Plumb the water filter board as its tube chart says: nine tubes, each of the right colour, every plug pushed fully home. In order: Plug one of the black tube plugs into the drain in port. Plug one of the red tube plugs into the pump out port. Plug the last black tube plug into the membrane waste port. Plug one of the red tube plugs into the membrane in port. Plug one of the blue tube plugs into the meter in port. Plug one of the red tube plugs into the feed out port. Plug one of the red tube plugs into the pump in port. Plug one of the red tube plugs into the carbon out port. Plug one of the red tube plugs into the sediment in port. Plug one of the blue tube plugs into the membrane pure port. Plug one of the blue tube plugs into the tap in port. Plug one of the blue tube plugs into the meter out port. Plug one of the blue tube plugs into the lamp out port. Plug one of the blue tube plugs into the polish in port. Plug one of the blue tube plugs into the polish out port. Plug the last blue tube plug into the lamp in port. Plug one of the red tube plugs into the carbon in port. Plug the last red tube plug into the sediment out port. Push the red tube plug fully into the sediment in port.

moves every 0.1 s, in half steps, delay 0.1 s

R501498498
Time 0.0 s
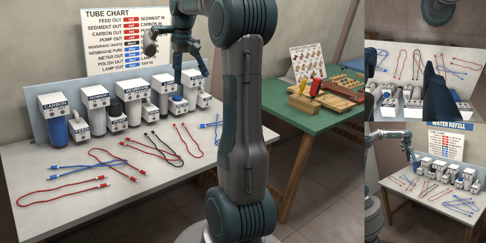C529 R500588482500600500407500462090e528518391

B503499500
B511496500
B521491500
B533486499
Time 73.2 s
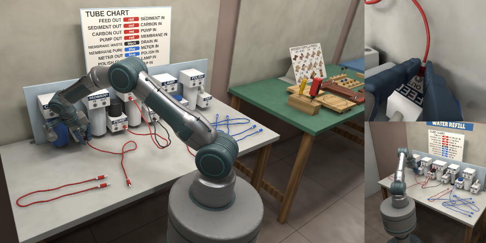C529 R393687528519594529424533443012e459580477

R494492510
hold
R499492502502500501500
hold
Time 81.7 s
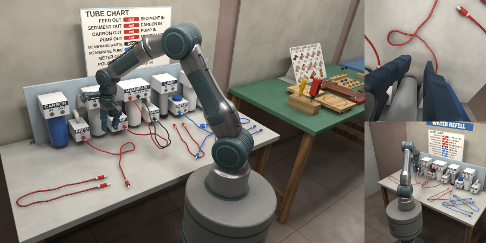C529 R423663519487599502418490444032e504549480

R596456410499506502500
R599458413497506503500
R601460419497506503500
R609464442499506502500
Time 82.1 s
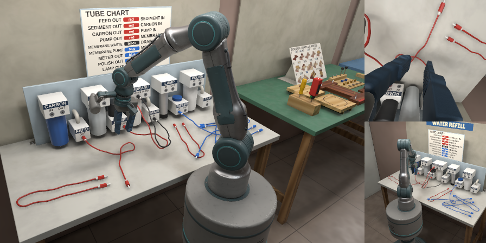C529 R442655502483599503416487448032e525538468

R616468469499506502500
R621478505497506503500
R621486536497506503500
R617492560499506502500
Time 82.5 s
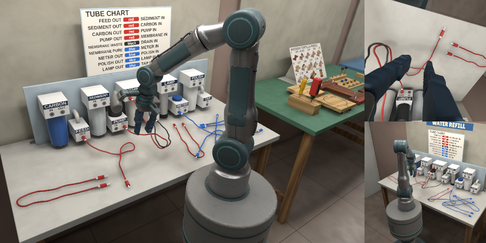C529 R464649495480598503414484451032e548534457

R616496570501506502500
R615498575501506502500
R613498575501508502500
R612498578501508502500
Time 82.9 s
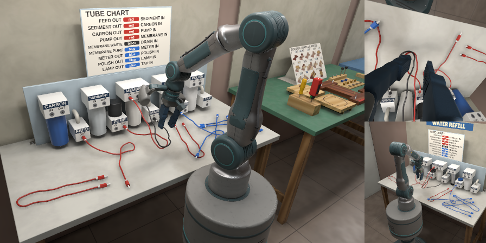C529 R485648507477597502413480455032e558534449

R612500578501506502500
R600508587502506501500
R583516594502506499500
R553530606500506500500
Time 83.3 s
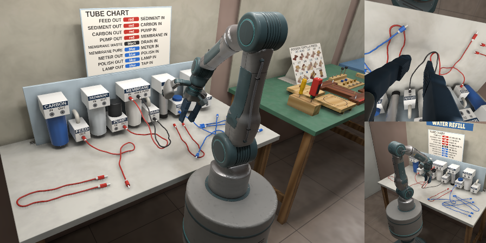C529 R509648525473596503412476459032e554534449

R524542614501508502500
R492554616502508501500
R470560614502506501500
R458562613503506503500
